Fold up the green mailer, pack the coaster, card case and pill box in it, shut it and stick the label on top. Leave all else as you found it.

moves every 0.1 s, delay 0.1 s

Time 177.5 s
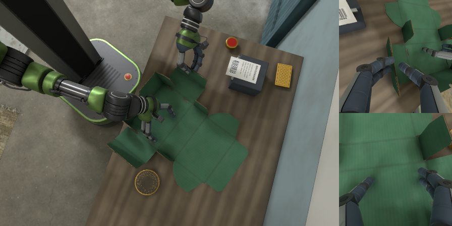C577 R493727293539584462435495424098t500443645i512556647m488559645e379673330 L519710343516581444422476442011t500515645i512489646m488485647e444673417

L509535504511492512500i500499500
L511537507510492512500
L509533505507494509500i500498500
L504526502i500499500
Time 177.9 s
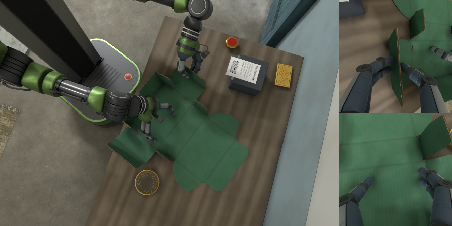C577 R493727293539584462435495424098t500442645i512556647m488559645e379673330 L520719343512588454430475433012t500515645i512488646m488485647e447673415

L498515497501500503500i500499500
L494505493499501503500
L492493489
L490485487
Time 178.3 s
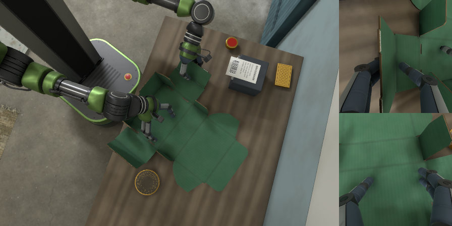C577 R493727293539584462435495424098t500442645i512556647m488559645e379673330 L520725343508590456433473431014t500515645i512484647m488485647e449672414

L488478484502499498500
L485473480506497495500i500505499
L482471476508496493500i500506499m500504499
L479472473510496492500i500507498
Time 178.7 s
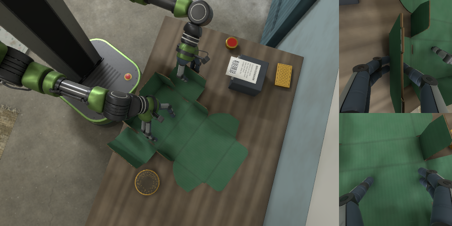C577 R493727293539584462435495424098t500443645i512556647m488560645e379673330 L517719339509590458433475430017t500515645i512481647m488481648e447673414

L478476471510495492500i500508498m500508498
L479480472510496492500m500509498
L490476487506497495500t500498499i500504498m500506498
L504468505502499499500t500493497i500504498m500506498
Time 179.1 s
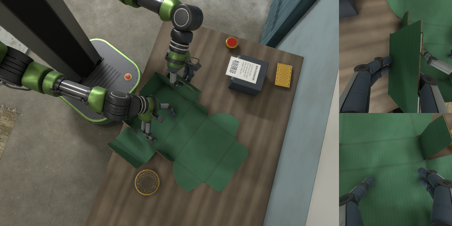C577 R493727293539584462435495424098t500443645i512556647m488560645e379673330 L511710331520593469435489425015t500516645i512485646m488482647e444673413

L513455517499500501500t500491497i500506498m500507497
L516447520t500502501i500498501m500501500
L512458515
Lt500507503i500495502m500497502
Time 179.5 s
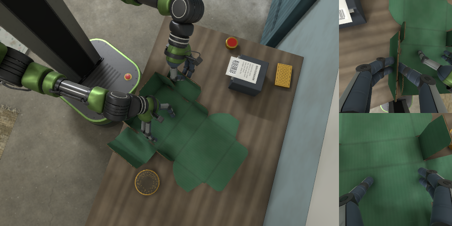C577 R493727293539584462435495424099t500442645i512556647m488559645e379673330 L513698334521593471436490424004t500509643i512489645m488488645e446673412

L502491503t500503501i500498501
hold
hold
hold
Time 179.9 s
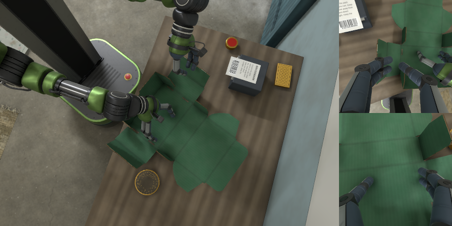C577 R493727293539584462435495424099t500442645i512556647m488559645e379673330 L515692336521593471436490424013t500516645i512486647m488485647e448672411

L512501481503500503500t500504500i500495500m500496500
L523501462506500505500t500508500i500492500m500492500
L532501446508500507500
L534502441509500508500
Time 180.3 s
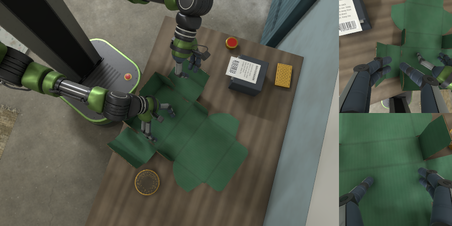C577 R493727293539584461435495424098t500442645i512556647m488559645e379673330 L517692332518594473436491424020t500519645i512482647m488482647e453671407

L533506443508499508500
L530512449507499507500
L523524460506499505500
L516537472504500503500
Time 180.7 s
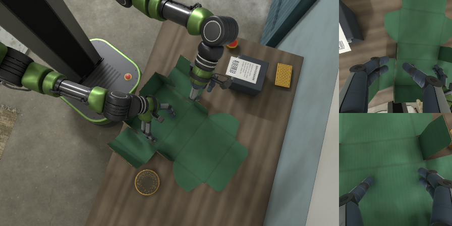C577 R493727293539584462435495424098t500442645i512556647m488559645e379673331 L528694314510598482437492423029t500524645i512478647m488477647e469661391

L508549485
L504555493
L501553498500500500500
L500545500
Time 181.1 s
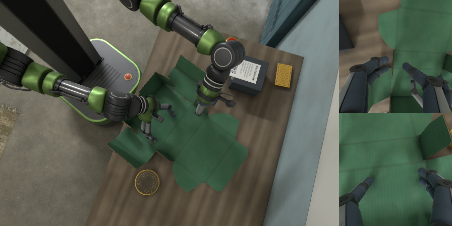C577 R493727293539584462435495424098t500442645i512556647m488559645e379673331 L532707307507599486437493423029t500524645i512478647m488477647e474656385

L500530500
hold
hold
hold
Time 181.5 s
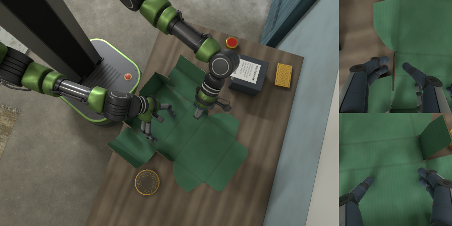C577 R493727293539584462435495424098t500442645i512556647m488559645e379673331 L532719307507599486437493423029t500524645i512478647m488477647e475655385

hold
L500501500t500496500i500504500m500505500
L500501500i500505500m500506500
L500502500t500496500i500505500
Lt500496500i500505500m500506500
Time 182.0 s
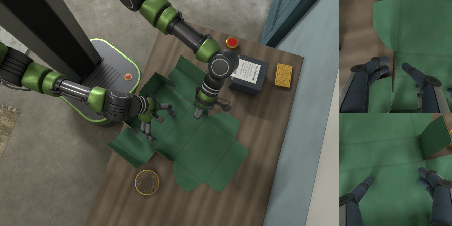C577 R493727293539584462435495424098t500442645i512556647m488559645e379673331 L532719307507599486437493422024t500521645i512480647m488480647e475655385

L500502500t500496500i500505500m500506500
Lt500496500i500505500m500506500
L500502501t500496500i500505500m500506500
Lt500496500i500505500m500506499
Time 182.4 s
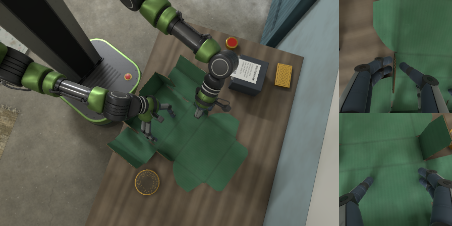C577 R493727293539584462435495424098t500442645i512556647m488559645e379673331 L532720307507599486437493422013t500517645i512486647m488487647e475655385

L500502501t500496500i500505500m500506499
Lt500496500i500505500m500506500
L500502500t500496500i500505500
L499501500t500496500i500505500m500499500
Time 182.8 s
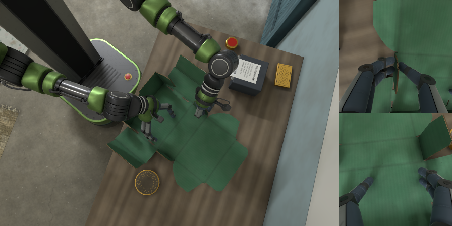C577 R493727293539584462435495424098t500442645i512556647m488559645e379673331 L532720307507599486437493422003t500512645i512491647m488493647e475655385

L496497503499500499500t500494497i500505498m500506497
L492493505498500497500t500486493i500510495m500512494
L489490508497500494500t500481489i500515491m500518491
L486489510495500491500m500517491
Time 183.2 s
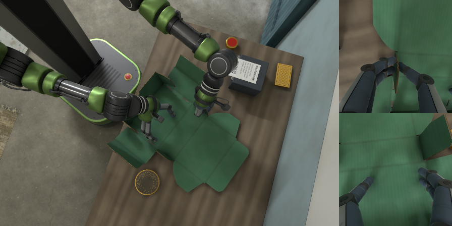C577 R493727293539584462435495424098t500442645i512556647m488559645e379673331 L531720308508598485437493422000t500510645i512494647m488494647e473657386

L484490511493499489500t500482490i500515492m500517491
L482491512491499487500i500515493
L481493513490499486500
L480495514490500485500
